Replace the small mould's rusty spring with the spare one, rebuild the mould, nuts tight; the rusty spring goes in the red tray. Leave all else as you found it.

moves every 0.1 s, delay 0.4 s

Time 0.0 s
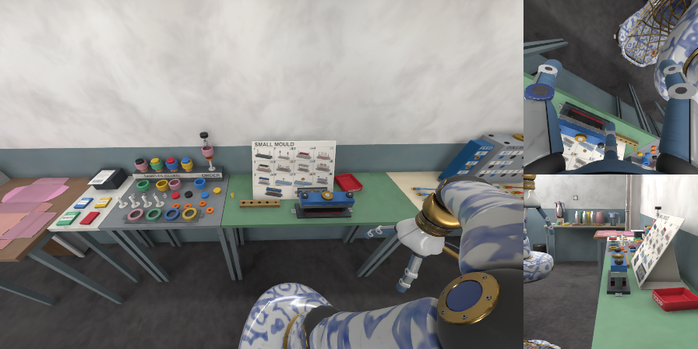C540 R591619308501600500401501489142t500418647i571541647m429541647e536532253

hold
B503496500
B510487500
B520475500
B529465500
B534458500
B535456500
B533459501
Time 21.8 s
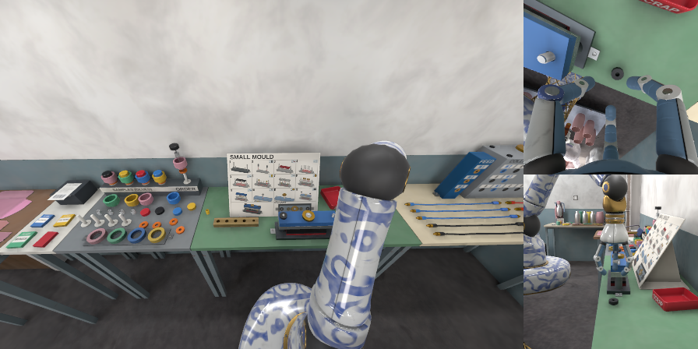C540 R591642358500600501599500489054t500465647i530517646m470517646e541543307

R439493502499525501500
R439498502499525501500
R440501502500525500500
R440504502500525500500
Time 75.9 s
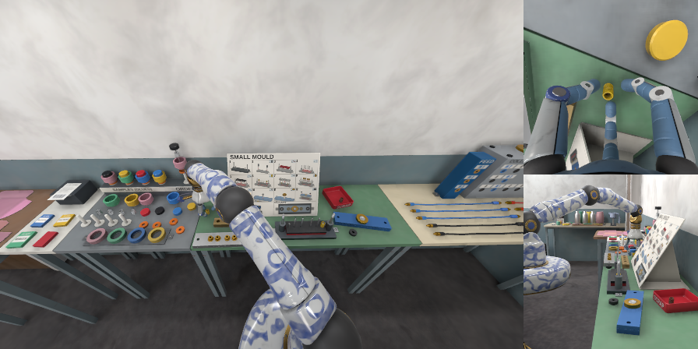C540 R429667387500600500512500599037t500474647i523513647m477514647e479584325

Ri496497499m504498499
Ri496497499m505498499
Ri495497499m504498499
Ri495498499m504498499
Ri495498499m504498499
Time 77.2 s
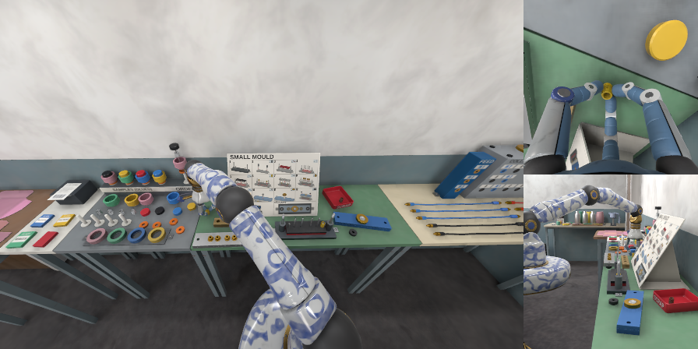C540 R429666387500600500512500599014t500479647i509505644m488507645e479584325

R504483499t500503498m504498498
R512472497t500504498
R524464494t500505498
R537461490
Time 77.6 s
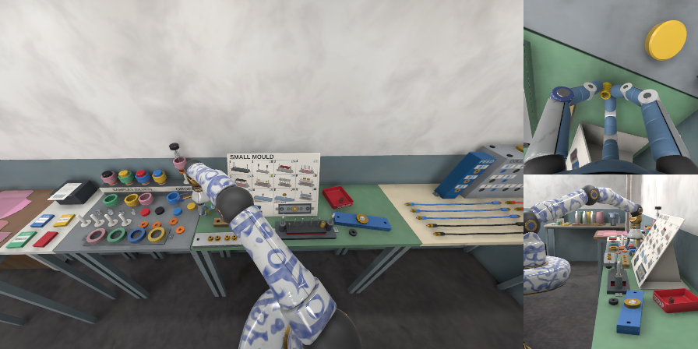C540 R429666387500600500512500599012t500478647i507504644m490505645e479584325

R547464488
R553468486
R555472485
R556475485
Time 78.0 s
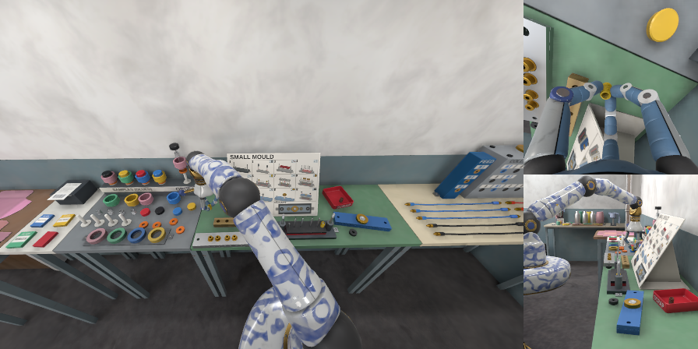C540 R437653386499600500512500599011t500479646i507504644m490506645e483574322

R558478486
R559481485
R559484485
R560486485
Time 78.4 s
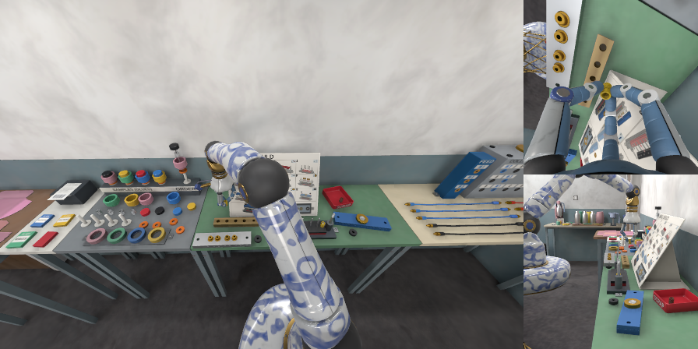C540 R459640380499600501512499599011t500479646i507504644m490506645e497554313

R561488485
R561491485
R560495485
R560501485
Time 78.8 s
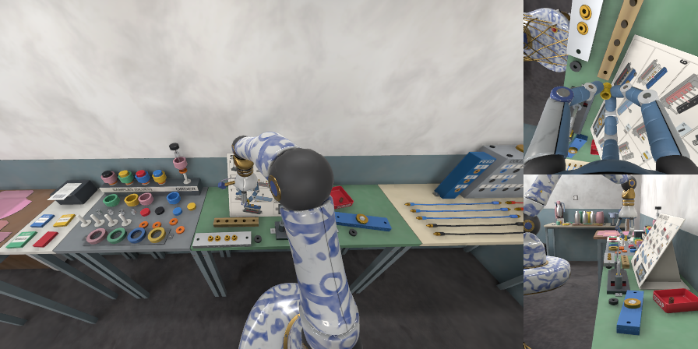C540 R484632373499600501512499599011t500479646i507504644m490506645e511542303

R554507486
R541515489
R526521493
R512525497
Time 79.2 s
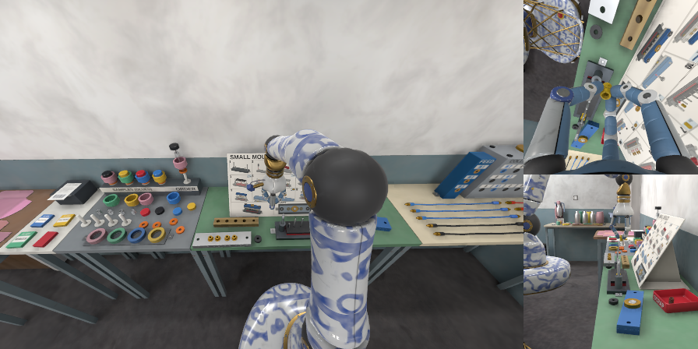C540 R510629367499600501512499599011t500479646i507504644m490506645e521536292

R503526500
R500527500
R500524500
R500518500
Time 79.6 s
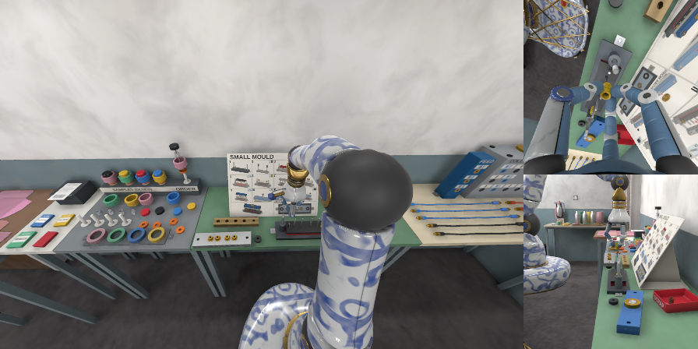C540 R525636362500600500512500599011t500479646i507504644m490506645e526535290

R500512500
R500506500
R500502500
hold
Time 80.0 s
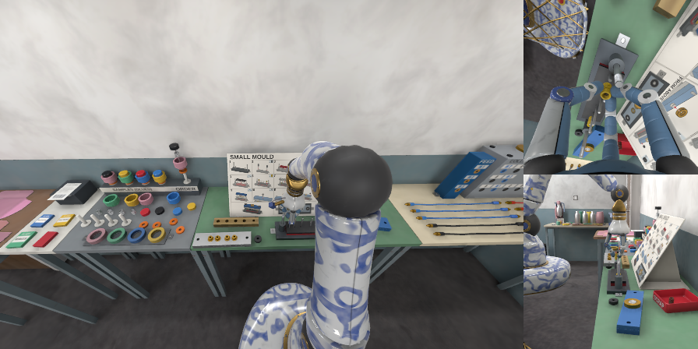C540 R526647362500600500512500599011t500479646i507504644m490506645e525537296

R500500500
hold
hold
hold
R500501501
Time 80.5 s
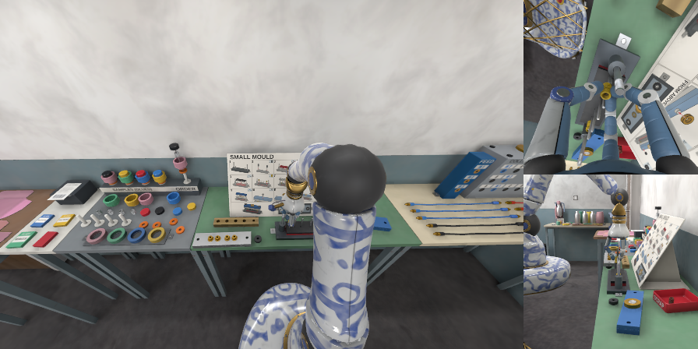C540 R526650362500600500512500599011t500479646i507504644m490506645e524537298

R500503503
R500504503
R500505501
R500505500
R500505499e496502502
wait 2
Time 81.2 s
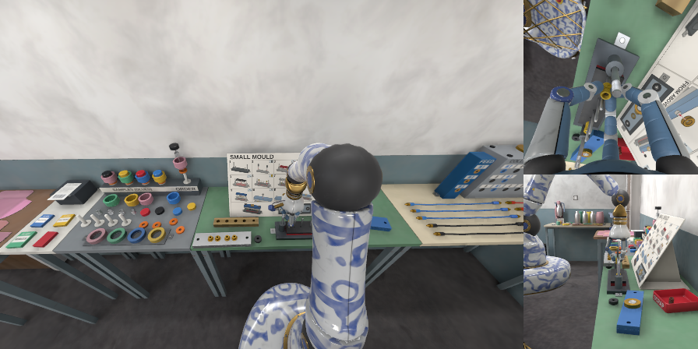C540 R526652363500600500512500599011t500479646i507504644m490506645e524538299

hold
R500503501
R500506502
R501508501
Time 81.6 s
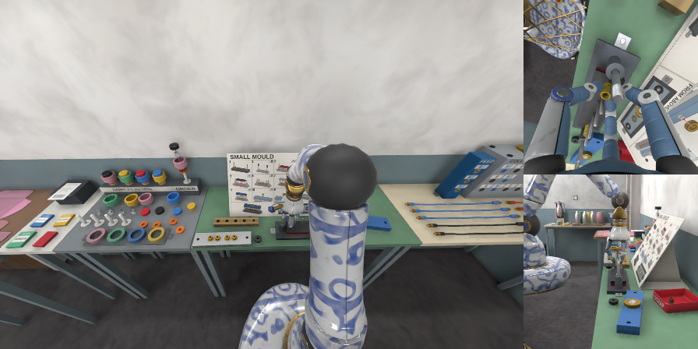C540 R526653363500600500512500599011t500479646i507504644m490506645e523538300

R501508500
R500507500
R500506500
hold
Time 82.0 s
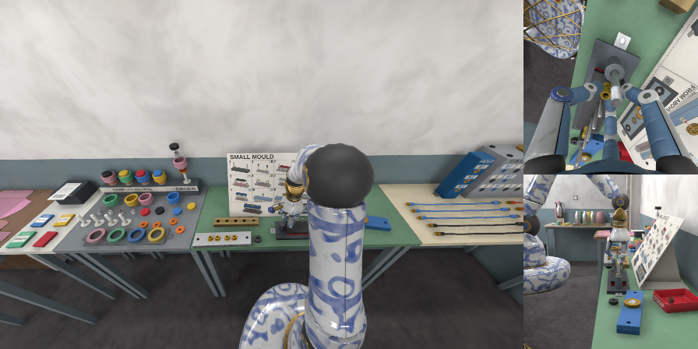C540 R526655364500600500512500599011t500479646i507504644m490506645e523539301

hold
R501500500
hold
Rt500500501i497498499m502498499
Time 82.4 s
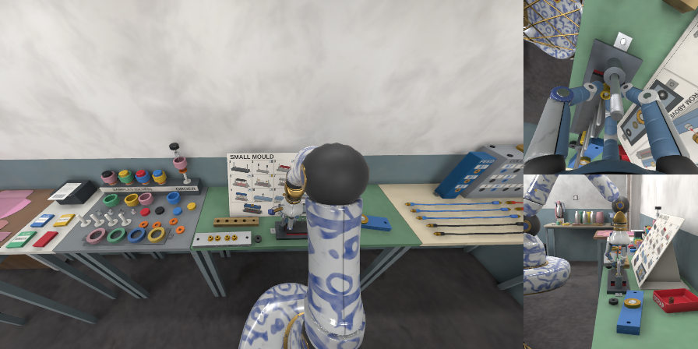C540 R526658364500600500512500599011t500479646i507504644m490506645e523540303

Rt500500501i499500499m501499499
Rt500500499i500501500m499500500
Rt500499499i501501500m498501500
Rt500498499i501501500m498501500
Rt500498500i502501500m497502500
Rt500495500i507504500m493504501
Rt500496500i510506501m491505501
Rt500499500i510506502m493504501
